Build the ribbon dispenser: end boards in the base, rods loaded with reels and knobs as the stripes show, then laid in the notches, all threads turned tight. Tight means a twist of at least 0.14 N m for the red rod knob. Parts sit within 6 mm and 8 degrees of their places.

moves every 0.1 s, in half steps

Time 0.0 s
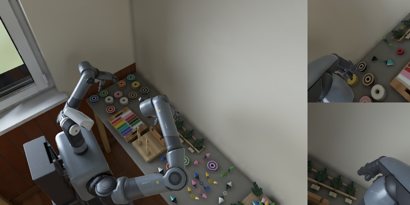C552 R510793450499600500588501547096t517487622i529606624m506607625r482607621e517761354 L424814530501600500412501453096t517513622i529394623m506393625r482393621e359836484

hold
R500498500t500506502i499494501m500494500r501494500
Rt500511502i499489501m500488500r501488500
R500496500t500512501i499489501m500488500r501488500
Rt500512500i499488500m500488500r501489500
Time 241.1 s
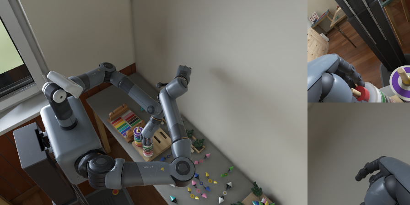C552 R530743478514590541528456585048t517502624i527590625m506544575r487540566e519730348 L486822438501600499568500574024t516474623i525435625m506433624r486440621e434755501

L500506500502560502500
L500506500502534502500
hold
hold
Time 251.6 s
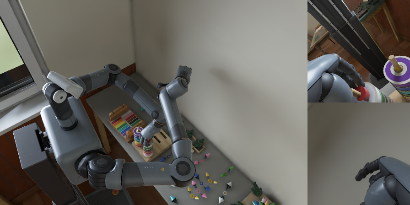C552 R531743477514590541528456585048t517502624i527590625m506544575r487540566e519730348 L486823437501600499582500557024t517475623i525435624m506433624r486439621e440754497

hold
hold
hold
hold
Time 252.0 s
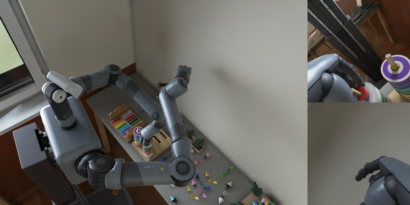C552 R530743478514590541528456585048t517502624i527590625m506544575r487540566e519730348 L486823438500600500587500550024t517475623i525435624m506433624r486439621e441754497

L500504500t503481495i499511497m500506498
L500504500500496500500t501494498i500504499m500502499
L500502500500478500500t500501500i500499500m500499500r500499500
L498502500500456500500t500501500i500499500m500499500r500498500
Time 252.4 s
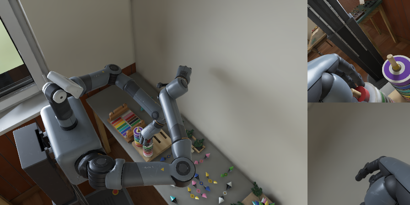C552 R531743477514590541528456585048t517502624i527590625m506544575r487540566e519730348 L486823437500600500583500556026t516476623i525434624m506432624r486439621e439754498

L498502500500424500500t500501500i500498500m500498500r500497500e448500539
L500498500500398500500t500501500i500498500m500498500r500497500
L498496502500388498500t500505500i501494500m500494500r499493500
L498498502500388498500i501494500r499489500
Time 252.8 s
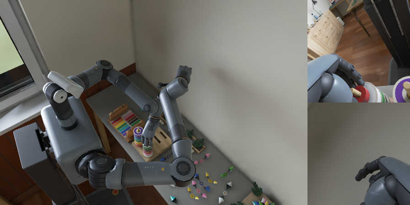C552 R531743478514590541528456585048t517502624i527590625m506544575r487540566e519730348 L486823438500600501528499596032t516478623i526431624m506429624r486435621e425754507

L498498498498394498500t500503500
L500500498498400500500i500498500
L500500498498404500500
L501500496498406498500
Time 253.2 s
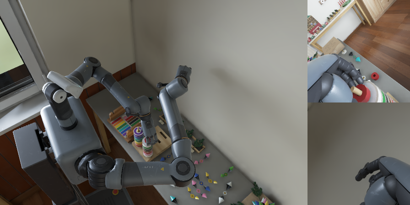C552 R531743478514590541528456585048t517502624i527590625m506544575r487540566e519730348 L486823438499600501453499588039t516481623i526426624m506425624r485425621e408755513

L499498496500404498500
L500498498500398498500
L502498498501392496500
L502498498500388498500
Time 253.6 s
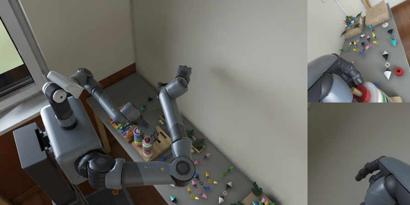C552 R530743478514590541528456585048t517502624i527590625m506544575r487540566e519730348 L486823437499600500405499532039t516481623i526426624m506425624r485425621e396773505

L502500500500390498500
L502500500502414498500
L500498500502440498500t501496500i500503500m500503500r500503500
L500500502502462500500t501495500i500504500m500504500r500505500
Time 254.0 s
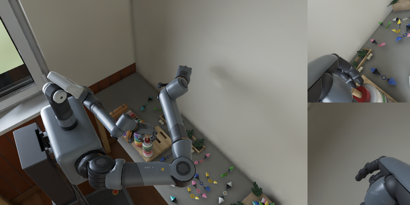C552 R531743477514590541528456585048t517502624i527590625m506544575r487540566e519730348 L486822437501600499405500468038t516481623i526427624m506426624r485426621e396789490

L500500500502480500500t500495500i500504500
L500500500t500496500i500504500m500504500r500505500
Lt500497500i500504500m500504500r500505500
L500500500500500500500t500502500i500502500m500504500r500505500
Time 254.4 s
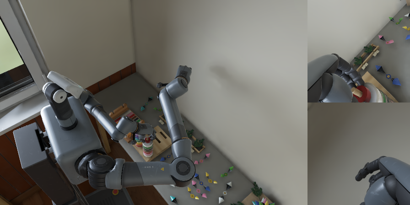C552 R531743478514590541528456585048t517502624i527590625m506544575r487540566e519730348 L486822437500600500409501459029t517476623i526431625m506431624r486432621e397791487

Lt500502500i500499500m500504500r500505500
L500502500500504500500m500504500r500505500
L500504500500522500500m500501500r500505500
L500506500500544500500t501491499i500505499r500501500
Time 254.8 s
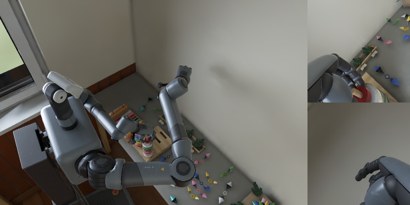C552 R531743477514590541528456585048t517502624i527590625m506544575r487540566e519730348 L486823437500600500406500466030t517479623i526430625m506435624r486439621e396790489

L498510500500570500500t501486497i499508498m500502499
L498510500500592502500t501482496i499511498m500504499
L498508502500600502500t501482495i499511497m500506498
L500508502500602502500t501480495i499512497m500507498
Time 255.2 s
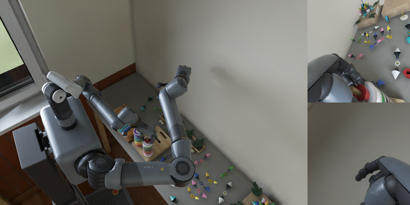C552 R530743478514590541528456585048t517502624i527590625m506544575r487540566e519730348 L486824437500600501404500528024t517474623i525433624m506434624r486438621e395775503

L500510502500602502500t502478493i499514496m500508497
L499510504498602502500
L497510504500600502500t502476493i499515496m500509497r500501500
L499508504500600502500
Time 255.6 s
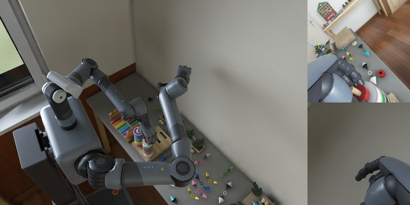C552 R530743478514590541528456585048t517502624i527590625m506544575r487540566e519730348 L486823437501600501450500587024t517474623i525433624m506434624r486438621e408754513

L499508504500602502500
L498510502500604502500
L498510500500604502500
L498508502502604502500
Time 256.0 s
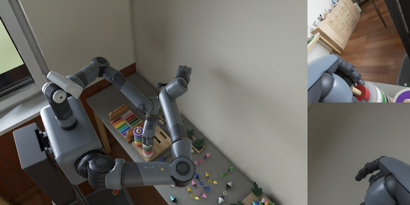C552 R530743477514590541528456585048t517502624i527590625m506544575r487540566e519730348 L486823437501600499524500597024t517474623i525433624m506434624r486439621e425752508

L500508502502604502500
L500508500502598502500
L500508502502576500500
L500508502502552500500
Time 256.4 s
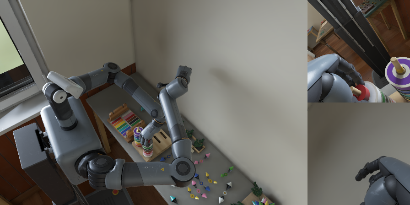C552 R531743477514590541528456585048t517502624i527590625m506544575r487540566e519730348 L486823437501600499580500559024t517474623i525433624m506434625r486439621e439753499

L498508502502528500500
hold
L500508502
hold
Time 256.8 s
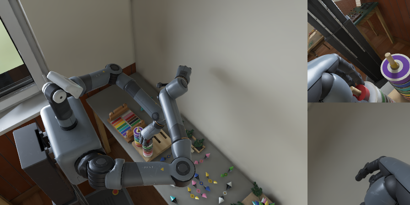C552 R530743478514590541528456585048t517502624i527590625m506544575r487540566e519730348 L486823437501600499587500549024t516474623i525433624m506434624r486439621e441752497

Lt502483495i499511497m500507497
L500506502t500495499i500503499m500502499
L500502502502496500500t500501500i500499500m500499500r500499500
L498500502500478500500t500501500i500498500m500499500r500498500
L498500502500458500500t500501500i500498500m500498500r500497500e472498522
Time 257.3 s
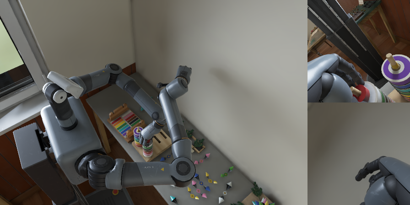C552 R531743477514590541528456585048t517502624i527590625m506544575r487540566e519730348 L486823437501600500583500556027t516476623i525431624m506433625r486438621e440753498

L498498502500430500500t500502500i500498500m500498500r500497500
L498496500500408500500t501505500i501494500m500493500r499492500
L496496499500400500500t501506500r499489500e422494549
L498496500500398500500t501504500i500497500
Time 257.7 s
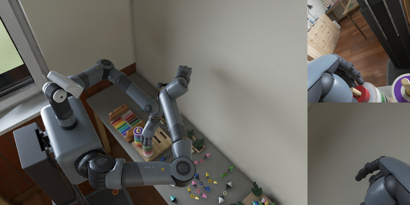C552 R531744478514590541528456585048t517502624i527590625m506544575r487540566e519730348 L486823438500600501534499594037t517480623i526426624m506427625r485430621e427752507

L500498500500398500500t500501500
L500500498500398498500
L498500498498402498500
L499498496498408498500
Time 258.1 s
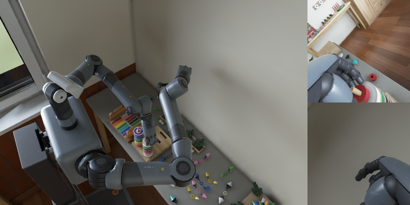C552 R531743478514590541528456585048t517502624i527590625m506544575r487540566e519730348 L486823438500600501460499592039t517481623i526426624m506425625r485425621e411751513

L499498496498426498500
L501498496498444498500t500498500i500502500m500502500r500502500
L500500500500464498500t500495500i500504500m500505500r500505500
L502500500500480498500i500504500m500505500
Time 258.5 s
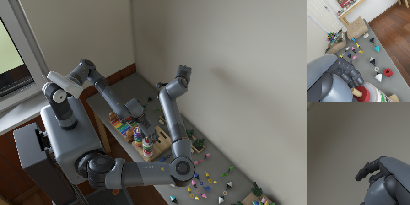C552 R530743478514590541528456585048t517502624i527590625m506544575r487540566e519730348 L485822438500600500425500566036t517479623i526427624m506427625r485427621e401759512

L500500498500490500500t500496500i500504500m500505500r500505500
Lt500497500i500504500m500505500r500505500
Lt500497500i500504500m500505500r500505500
Lt500502500i500504500m500500499r500505500
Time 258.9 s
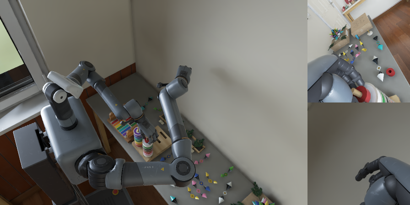C552 R531743478514590541528456585048t517502624i527590625m506544575r487540566e519730348 L486822437500600500422500562028t517477623i525432625m506432625r486434621e401760512

Lt501492499i500503499m500502499
Lt502482495i499507498m500505498
Lt503473492i499511497m500508498
Li499513496
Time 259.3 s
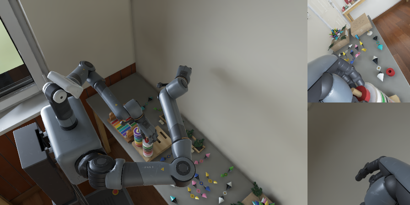C552 R531743478514590541528456585048t517502624i527590625m506544575r487540566e519730348 L486822437500600500422500562026t517474623i525432624m506432624r486437621e401760512

L500500500t502479494m500509497r500501500
Lt501485496i499510497m500508497
L500502500500514500500r500501500
L500506500500532500500t502484496m500508498
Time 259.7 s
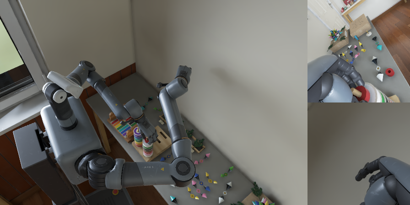C552 R530743478514590541528456585048t517502624i527590625m506544575r487540566e519730348 L485822437500600500424500566025t517474623i525433624m506432624r486438621e401759512

L500510502500556500500i499509498
L500510502502582502500t502482495i499510498
L499508504502596502500t502479494i499511497m500508497
L502506502500602502500t502477493i499512497m500509497
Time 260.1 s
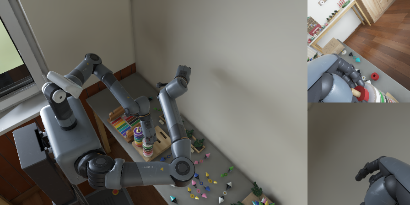C552 R530743478514590541528456585048t517502624i527590625m506544575r487540566e519730348 L485823438501600501462499592025t517474623i525433624m506432625r486438621e414748513

L500506500498604502500t502476493m500510497
L500506500500602502500i499512496
L500506500500602502500
L500508500502602502500
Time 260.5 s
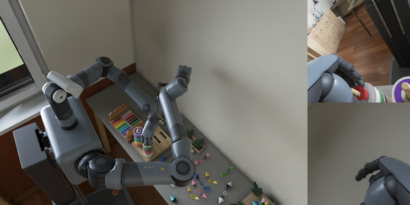C552 R530743478514590541528456585048t517502624i527590625m506544575r487540566e519730348 L486823438501600499546500589024t517473623i525434624m506432625r486438621e430750506

L500508500502602502500
L500506500502602502500
L500506500502588502500
L500508500502564500500
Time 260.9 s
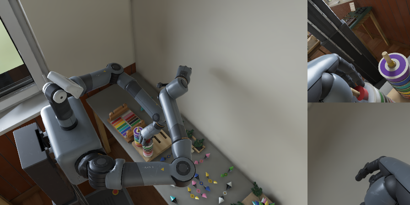C552 R531743477514590541528456585048t517502624i527590625m506544575r487540566e519730348 L486823438500600499593500536024t517473623i525434624m506432625r486438621e444750495

L498508500502538500500
L498508502502516500500
hold
L500506500
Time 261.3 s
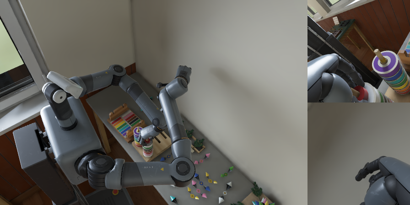C552 R530743478514590541528456585048t517502624i527590625m506544575r487540566e519730348 L486823438500600500598500519023t517473623i525434624m506432625r486438621e447750492

hold
Ri500501500m500500501
Rt500496500i501506500m500501513r500499506
Rt500490500i501510500m500513534r500503528
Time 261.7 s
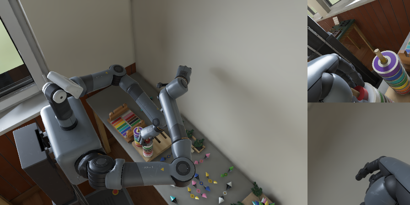C552 R530743477514590541528456585052t516500624i528594625m506544583r487539570e519730348 L486823438500600500598500519024t517473623i525434624m506432625r486438621e447750492

Rt500487499i501511499m500543546r498531551
Rt501489498i501510498m500554534r496559547
Rm500545514r495557525
Rm500526501r497538503
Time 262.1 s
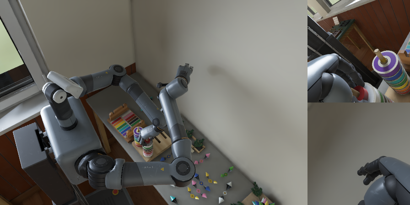C552 R530743478514590541528456585096t517488622i529606623m506598625r483596623e519730348 L486823438500600500598500519024t517473623i525434624m506432625r486438621e447750492

Rm500513500r498517498
Rm500506500
Rr500503499e499518504
Re498538512
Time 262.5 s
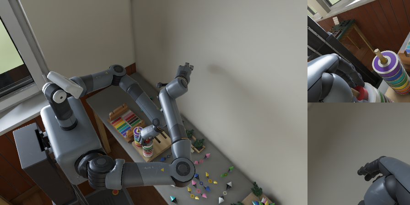C552 R530743477514590542528456585096t517487622i529606623m506607625r482607621e519732348 L486823438500600500598500519024t517473623i525434624m506432625r486438621e447750492

Re495556519
Re491564519
Re488560523 Li499511497m500511496
hold
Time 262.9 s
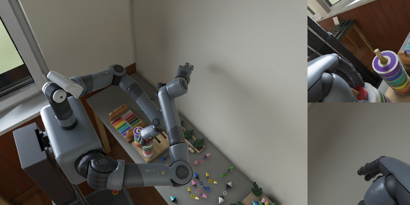C552 R530743478514590542528456585096t517487622i529606623m506607624r482607621e518744352 L486823438500600500598500519024t517473623i525434624m506432625r486438621e447750492

Re497514506
hold
hold
hold
Rt500505501i499495501m500494500r501494500 L500504500t501488497i500506499m500506498
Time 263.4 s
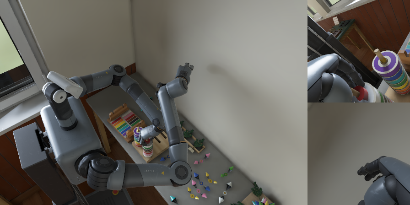C552 R531743477514590542528456585096t517487622i529606623m506607624r482607621e517746353 L486823438500600500598500519024t517473623i525434624m506432625r486438621e447750492

Rt500511502i499489501m500489500r501488500 L498500500t500501500i500501500m500501500
Rt500511501i499488501m500488500r501488500 Li500499500m500499500r500499500
Rt499513500i499488500m500488500r501488500 L500496502t500501500i500499500m500498500r500498500
Rt499512500i499488500m500488500r501488500 L499476504t500501500i500498500m500498500r500497500
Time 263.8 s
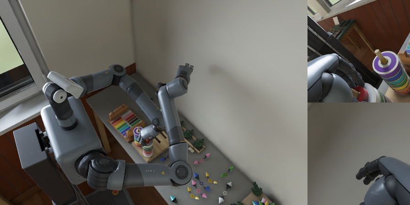C552 R531743478514590542528456585077t517500623i528592625m506594624r483593621e517746353 L486823438500600500598500519028t517476623i525433624m506430625r486437621e447750493

Rt500513500i499489500m500488500r501488500 L497454510500498500500t500502500i500497500m500497500r500496500e493470517
R498500500t500507500i499490500m500489500r501490500 L490442527500490500500t500508500i501492500m500493500r499489500
Rt500506500i500495500m500495500r500495500 L484442550500484500500t500507500m500494500r499489500
Rt500504500i500497500m500496500r500497500 L478454576500478500500r499491500
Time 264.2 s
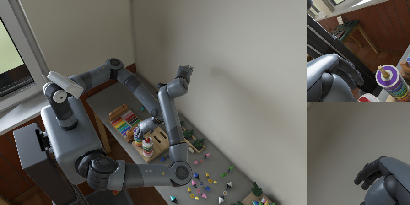C552 R531743477514590542528456585052t517511623i527580625m506580625r484580621e517746353 L484811444501600500597500526040t517482623i526426624m506424625r485427621e442743499

R498504500t500499500m500499500 L474464591500472500500
R492522487496492499500t500504500i500496500m500498500 L471470597500470502500
R486544472494484497500t500502500i500499500m500499500 L471472597500470502500e422466545
R481562455492478497500t500506500i500497500m500498500 L471476597500470500500e424466537
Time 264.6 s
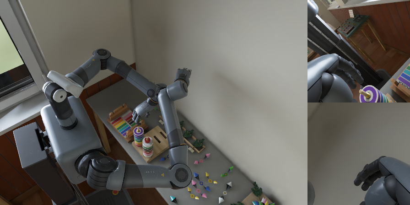C552 R529748475513591540523458588047t517514623i526577625m506579625r485579621e517748349 L478804465501600499588500547043t516483623i526424624m506423625r485423621e425737511

R478574446490474498500t500501500i500501500m500500501 L471482597500472500500e429474528
R475582441490470497500m500501500 L471496595500478502500e440480519
R473586441488468496500m500501500 L471514595502486502500
R473588441488468498500t500499500i500501500 L471532595i500499500
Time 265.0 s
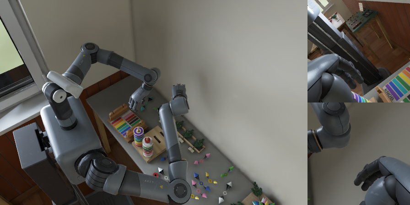C552 R523766462507593536502464593046t517516624i526578625m506579625r485579621e515751335 L472803486501600499579500561043t516483623i526424624m506423625r485423621e411732516

R475588441488470498500 L474542589500498500500
R474586443488470496500 L479538574
R474586443488470496500 L483530558502500500500
R473584441488470498500 L491516531
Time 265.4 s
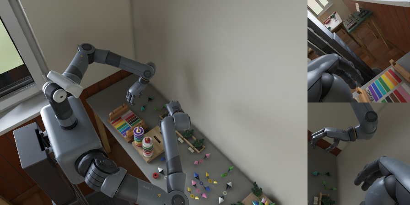C552 R517783451502595530482471594047t517515623i526578625m506579625r485579621e512752324 L467810502501600499579500562044t516483623i526423624m506423625r485423621e407735517

R473586441488468498500 L497506508
R475586441488468496500
R475588440486470496500
R473586441486470496500
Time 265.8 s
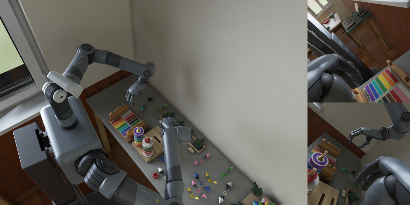C552 R510804436498598521457480588047t517515623i526578625m506579625r485579621e508754318 L467812504500600500579500562044t516483623i526423624m506423625r485423621e406735517

R472586443488468496500
R472584443488470496500
R472584443488470496500
R474584443488470496500
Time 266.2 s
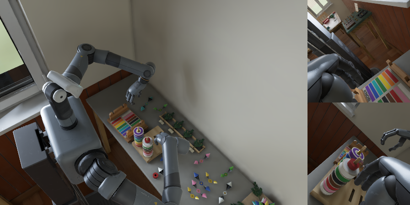C552 R504823423497599512437489577047t517515623i526578625m506579625r485579621e506758315 L467812504500600500579500562044t516483623i526423624m506423625r485423621e406735517

R474584443488470496500
R473588441488470496500
R472588443490470497500e493518503
R477586452490474497500
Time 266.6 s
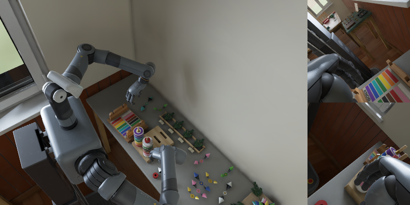C552 R498843410498600504421496561047t517515623i526578625m506579625r485579621e503762315 L467812504500600500579500562044t516483623i526423624m506423625r485423621e406735517

R483582465492480497500
R489574480
R493560491498496500500
R497534495
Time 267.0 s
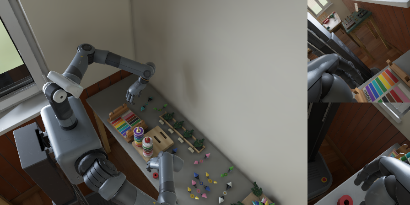C552 R495858405499600501415499553047t517515623i526578625m506579625r485579621e501769319 L467812504500600500579500562044t516483623i526423624m506423625r485423621e406735517

hold
hold
hold
hold
R502508500
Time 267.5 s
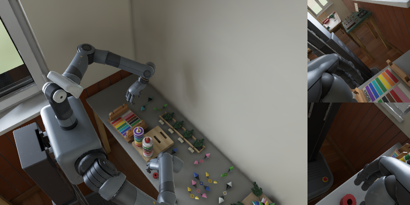C552 R495860404499600500415499553047t517515623i526578625m506579625r485579621e501769319 L467812504500600500579500562044t516483623i526423624m506423625r485423621e406735517

R500518500t500503500i500497500m500497500r500497500
R498524500t500505500i500495500m500495500r500495500
R500526500i500495500m500495500
R500524500t500504500i499495500m500495500r500495500
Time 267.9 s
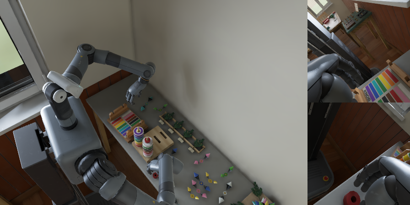C552 R495865404499600500415499553039t517519624i526574625m506575625r485575621e500772321 L467812504500600500579500562044t516483623i526423624m506423625r485423621e406735517

R498520500t500504500i499495500m500495500r500495500
R500512498i499495500m500495500r500495500
Rt500504500i499494500m500495500r500495500
Rt500504500i499494500m500495500r500495500
